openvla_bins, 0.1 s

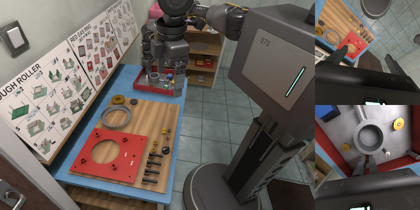R -60 -228 1288, 0 73 69, -43 62 -66, 10. L 31 -71 501, 0 73 68, 33 65 -69, 110. Base. Camera 779, 0 -73 -69

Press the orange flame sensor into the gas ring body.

128 128 128 128 128 128 59 128 128 128 128 128 128 255 128 128 128
